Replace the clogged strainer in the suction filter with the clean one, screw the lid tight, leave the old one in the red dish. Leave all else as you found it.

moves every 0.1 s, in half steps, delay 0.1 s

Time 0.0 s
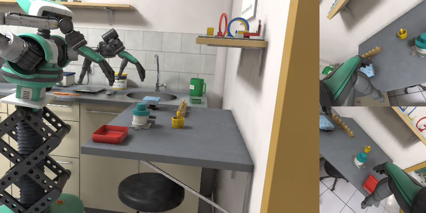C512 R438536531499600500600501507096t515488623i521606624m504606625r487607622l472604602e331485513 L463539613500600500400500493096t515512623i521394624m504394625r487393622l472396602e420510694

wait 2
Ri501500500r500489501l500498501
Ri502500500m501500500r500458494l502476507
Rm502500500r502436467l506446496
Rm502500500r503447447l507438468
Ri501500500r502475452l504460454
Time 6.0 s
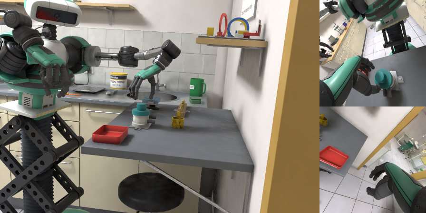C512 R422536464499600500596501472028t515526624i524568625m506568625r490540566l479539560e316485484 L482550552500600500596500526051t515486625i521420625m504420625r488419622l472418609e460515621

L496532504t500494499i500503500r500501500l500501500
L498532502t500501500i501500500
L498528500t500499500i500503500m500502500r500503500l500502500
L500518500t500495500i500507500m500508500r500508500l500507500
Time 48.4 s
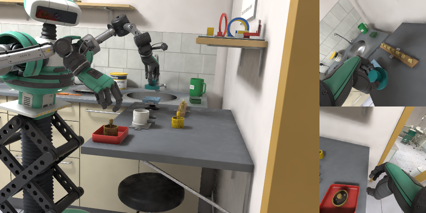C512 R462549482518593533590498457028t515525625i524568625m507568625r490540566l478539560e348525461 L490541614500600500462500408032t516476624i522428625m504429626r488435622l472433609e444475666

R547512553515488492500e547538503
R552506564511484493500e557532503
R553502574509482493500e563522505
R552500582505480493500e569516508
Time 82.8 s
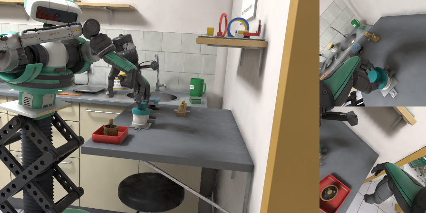C512 R472538484500600500600500498070t515504624i524589626m506589625r490540566l478539559e368507461 L482558552500600500462500408035t515476624i521427626m504426626r488432622l473430609e455501610

L498500500500522500500t504463484i499524492
L498498500500550500500t504463484i499525492m501515496r500501500l500502500e501462528
L500498502500580500500e502446552
L500498502500604500500t502466486i499524493m501514496r500501500
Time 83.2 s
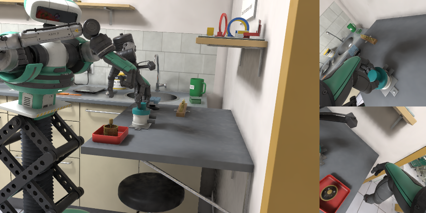C512 R472538483500600500600500498070t515504624i524589626m506589625r490540566l478539559e368507461 L481558551500600500448500415031t516473624i521428625m503427625r488434622l472432609e455499612

L500500502500616500500t502469488i499521494m501513496
L500500502500620502500t501473490i499518495m501511496
L500500502498620500500t500477492i500516496m501510497
L500500502498622500500t500479493m501509497e507506614
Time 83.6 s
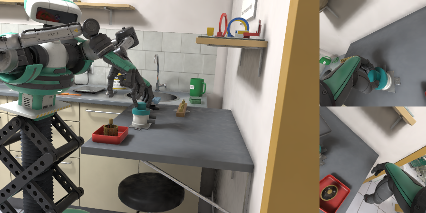C512 R472538484500600500600500498070t515504624i524589626m506589625r490540566l478539559e368508461 L481558552500600501404500473031t516474624i521428625m503428625r488435622l472433609e457492629

L500500502498622500500t499480494i500514497m501508498
L500500502498620500500t500477493i499515496
L502500502498614500500t500474492i499516496m501509498e497538581
L502498502498604500500t501472491i499517496m501510497
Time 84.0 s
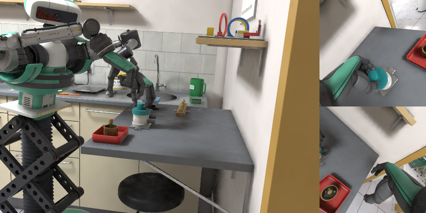C512 R472538484500600500600500498070t515504624i524589626m506589625r490540566l478539559e368507461 L481558552500600501410499544032t515475624i522429625m503428625r488435622l472433609e459495650

L504498502498598500500t501471490i499518495
L504500502498594500500
L504498502498592500500t501472491
L504500502498596500500i499517496e514570482
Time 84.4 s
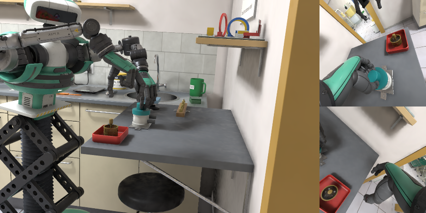C512 R472538484500600500600500498070t515504624i524589626m506589625r490540566l478539559e368507461 L481558553500600501469499595031t515475624i522429625m504429625r488435622l472433609e459503658

L504500502498604500500
L506500501498610502500t501473491i499516496
L504500500500616502500t501475492m501509497
L504500500500616500500t500477493i499516496e509514390
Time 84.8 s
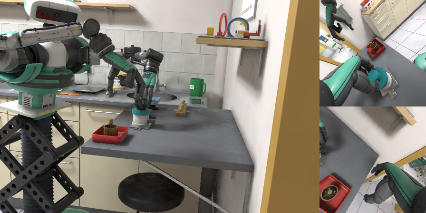C512 R472538484500600500600500498070t515504624i524589626m506589625r490540566l478539559e368507461 L481558553501600500537499593031t516475624i522429626m504428626r488435622l472433609e462515651

L502500500500610500500i499515496
L502500500500590502500t500488497i499508498m500504499
L502500500500566502500t500499500i499500500m499500500
L500500500502540500500t500501500i500499500m500499500r500499500l500499500
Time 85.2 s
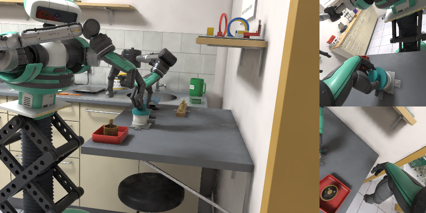C512 R472538484500600500600500498070t515504624i524589626m506589625r490540566l478539559e368507461 L481558553500600500590500544032t516475624i522429626m504428626r488435622l472433609e462517631

L500500500502516500500t499502500i500499500m500498500r500498500l500498500
L500500500502494500500t499502500i500498500m501498500r500497500l500497500
L500500502500472502500t499502500i500497500m500497500r500496500l500496500e506498532
L500500502500448500500t499506500i500496500m500496500r500490500l500490500
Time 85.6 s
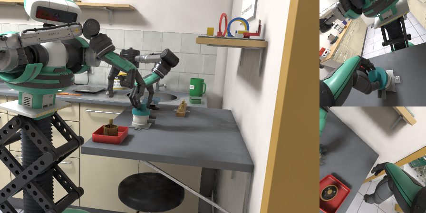C512 R472538484500600500600500498070t515504624i524589626m506589625r490540566l478539559e368507461 L482558553500600500595500530037t516478624i522426626m504426626r488433622l472432609e461517625

L498500500500422500500t499504500i499498500m500499500r500492500
L498498500500402500500e502500606
L498498500498388500500i499501500
L498496500498386500500e488474602
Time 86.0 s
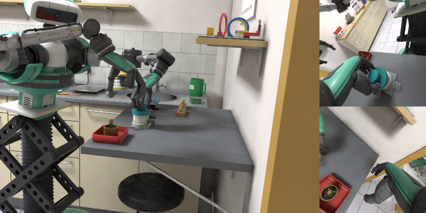C512 R472538484500600500600500498070t515504624i524589626m506589625r490540566l478539559e368507461 L482558553501600501571499571044t515482624i521423626m504424626r488424622l472422609e463517640

L496498498498390500500
L498496498498394500500
L498500496498398500500
L498498496498402500500e488442516
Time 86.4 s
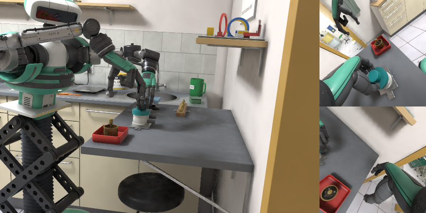C512 R472538484500600500600500498070t515504624i524589626m506589625r490540566l478539559e368507461 L481558553500600501511499599043t515483624i521424626m504424626r488424622l472422609e461511657

L498500496498404502500e495456491
L500498498500402502500e503480473
L500500498500396500500
L500500498502388500500
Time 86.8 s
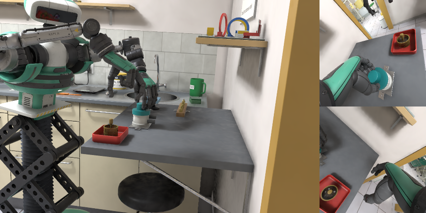C512 R472538484500600500600500498070t515504624i524589626m506589625r490540566l478539559e368507461 L481558552499600500439499579043t515483624i521424626m504424626r488424622l472422609e459503657

L502498496502382500500e507472405
L502500496502378500500
L502500498502378500500e495476386
L500500500502378500500
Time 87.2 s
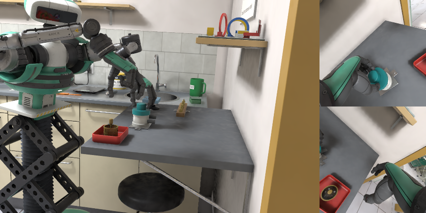C512 R472538484500600500600500498070t515504624i524589626m506589625r490540566l478539559e368507461 L481558552499600499403500523043t515483624i521424626m504424626r488424622l472422609e461499641

L500496500502378500500e485504391
L498500500502380502500
L498500500502390502500
L498500500502412502500e484524433
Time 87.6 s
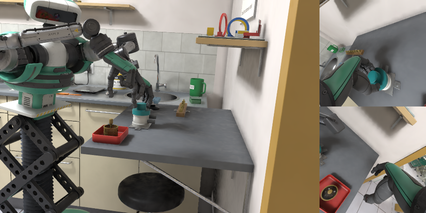C512 R472538484500600500600500498070t515504624i524589626m506589625r490540566l478539559e368507461 L482558552501600499423500436043t515483624i521424626m504424626r488424622l472422609e458499620

L498500500502438500500t500495500i500506500m500505500r500505500l500505500e482502454
L500500502500466500500t500490500i500512500m500511500r500510500l500511500
L500498502500486500500t500488500i500507499m500512499r500512500l500512500
L498500500t500498500i500503499m500501499r500505500l500505500
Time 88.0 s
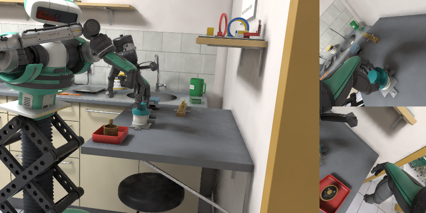C512 R472538484500600500600500498070t515504624i524589626m506589625r490540566l478539559e368507461 L482558552501600500461500408036t515479624i521428626m504427626r488428622l472426609e455502610

Lt501485496i500508497m500503497
Lt503469489i499517495m500507496
Lt504461483i499523492m500512495
L498498500500502500500t504464485
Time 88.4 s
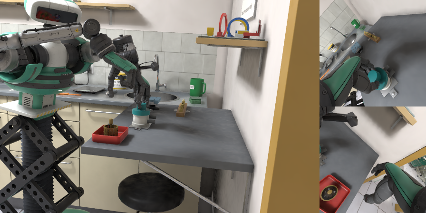C512 R472538484500600500600500498070t515504624i524589626m506589625r490540566l478539559e368507461 L482558552500600500462500408032t516475624i521429626m504428625r488433622l472432609e455502610

L498498500500520500500t504463484i499526492m501516495r500503500l500503500e501488512
L498498500500546500500e501462524
L498498502500576500500t503464484e504450548
L498498502500596502500t503463484e508454568
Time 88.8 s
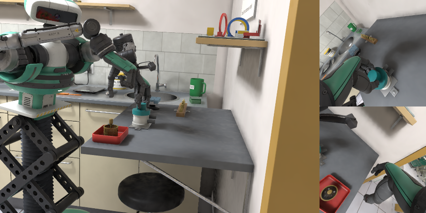C512 R472538484500600500600500498070t515504624i524589626m506589625r490540566l478539559e368507461 L482558552500600500449500414030t516474624i521429626m504428625r488435622l472434609e455499612

L500500502500608502500
L500500502498610500500
L500500502498612500500
L500500502498612500500
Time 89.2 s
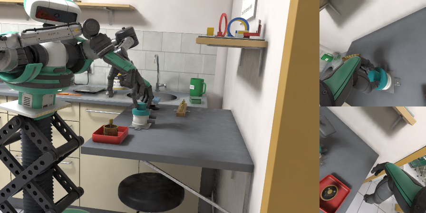C512 R472538484500600500600500498070t515504624i524589626m506589625r490540566l478539559e368507461 L481558552500600500406500467030t516474624i522429626m504429626r488436622l472434609e457492627

L500500502500612500500
L500500502498610500500e500520601
L502500502498608500500
L502498502498606500500
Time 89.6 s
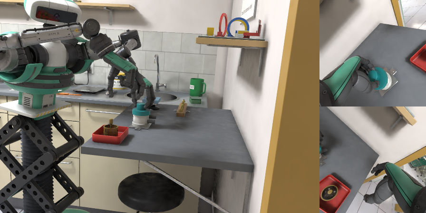C512 R472538484500600500600500498070t515504624i524589626m506589625r490540566l478539559e368507461 L481558552500600501409500542030t516474624i522430626m504429626r488436622l472434609e459495647

L504498502498602500500
L504498502498598500500
L504498502498592500500t502463484m501514496e506542513
L504498502498582500500
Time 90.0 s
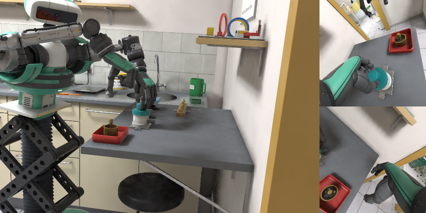C512 R472538484500600500600500498070t515504624i524589626m506589625r490540566l478539559e368507461 L481559553500600501459499591030t516475624i522430626m504429626r488436622l472434609e459502658

L504498500498572500500
L504498500500560502500
L504498500500552502500t499464484i499524492m501513495
L502498500500546502500e508516469
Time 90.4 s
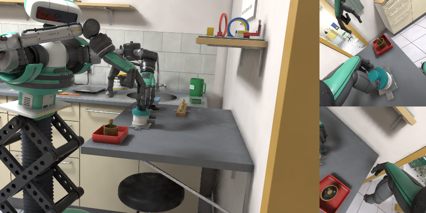C512 R472538484500600500600500498070t515504624i524589626m506589625r490540566l478539559e368508461 L481559553501600500509500600030t519475624i521429626m504429626r488436622l472434609e461510657

L502498500500546502500t496465485m501512496
L500498500500546502500
L500498500500542500500
L500498500500532500500
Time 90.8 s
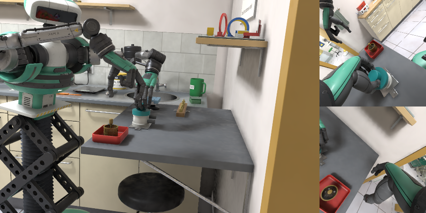C512 R472538484500600500600500498070t515504624i524589626m506589625r490540566l478539559e368507461 L481559553500600500539500592030t521474624i522429626m504430626r488436622l472434609e462513651

L498498500500524500500t492465485
L498498502500492500500
Lt488465485m501510496
hold
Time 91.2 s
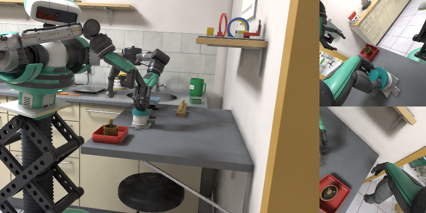C512 R472538483500600500600500498070t515504624i524589626m506589625r490540566l478539559e368507461 L481559553500600500550500587029t523474624i522429626m504431626r488436622l472434609e462515648

hold
Lt491466485m502513495
Lt495480494i498513497m501507498
Lt499498500i500501500m500501500
Lt500501500i500499500m500499500r500499500l500499500
Lt499501500i500499500m500498500r500498500l500498500
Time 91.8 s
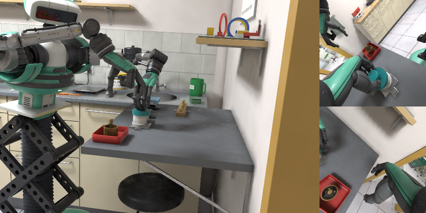C512 R472538484500600500600500498070t515504624i524589626m506589625r490540566l478539559e368507461 L481558553500600500546500589032t521475624i523428626m503429626r488436622l472434609e462515650

L502500500t499501500i500498500m500498500r500497500l500497500
Lt499502500i500498500m500497500r500496500l500496500
Lt497508499i499494499m500494499r500490500l500489500
Lt494508499m500497499r500491500
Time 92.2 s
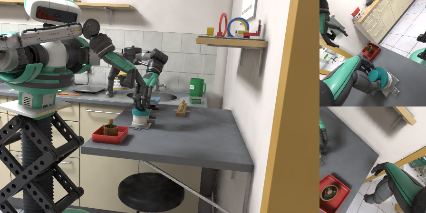C512 R472538484500600500600500498070t515504624i524589626m506589625r490540566l478539559e368507461 L481558553500600500546500589037t521478624i523425626m503426626r488433622l472431609e462515649

Lt495504500i498498500m501499500
Li499502500
L498490500t498505501i499497500m500495500r500492500l501495500
L498470500t499511501i500490500m500489500r500487500l500488500
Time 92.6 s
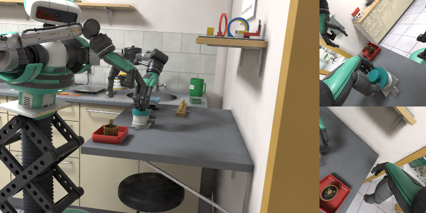C512 R472538484500600500600500498070t515504624i524589626m506589625r490540566l478539559e368507461 L481558553500600500546500589045t516483624i521423626m504424626r488424622l472422609e462515649

L500450502500498500500t499512500i500488500m500488500r500487500l501490500
L501438506500496500500m500492500e496466504
L502436518500488500500l500497499
L504438536500476500500
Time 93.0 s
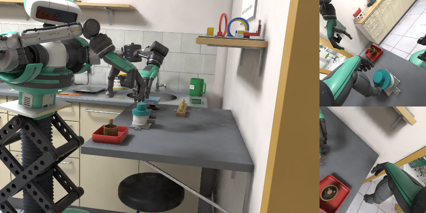C512 R472538484500600500600500498070t515504624i524589626m506589625r490540566l478539559e368507461 L481549554500600500545500589069t515495624i521411626m504412626r488411622l473411609e462511649

L508444549500466502500
L509444555500464502500
L506452552500466502500
L505462540500474500500
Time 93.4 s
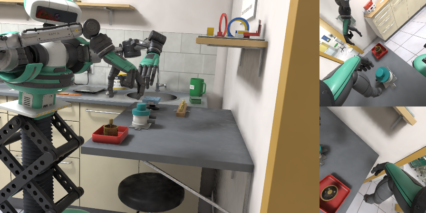C512 R472538484500600500600500498070t515504624i524589626m506589625r490540566l478539559e368507461 L483537563500600500524500597070t515496624i521411626m504411626r488410622l472409608e459505659

L503476526500482500500
hold
hold
hold
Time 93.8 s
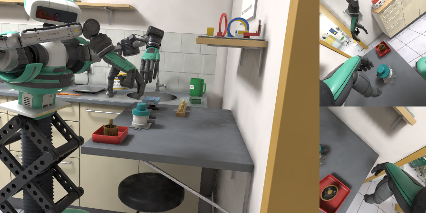C512 R472538484500600500600500498070t515504624i524589626m506589625r490540566l478539559e368507461 L484533568500600500513500599070t515496624i521411626m504411626r488410622l472408608e457503666

hold
hold
hold
hold
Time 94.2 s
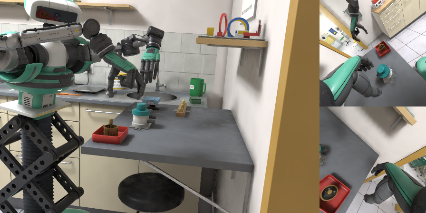C512 R472538484500600500600500498070t515504624i524589626m506589625r490540566l478539559e368507461 L484533568500600500513500599070t515496624i521411626m504411626r488410622l472408608e457503666

hold
hold
hold
hold
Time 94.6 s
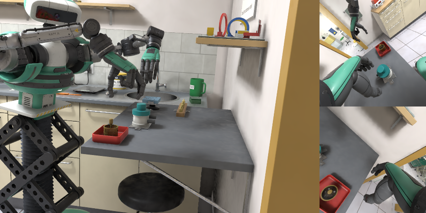C512 R472538484500600500600500498070t515504624i524589626m506589625r490540566l478539559e368507461 L484534568500600500513500599070t515496624i521411626m504411626r488410622l472408608e457503666

done
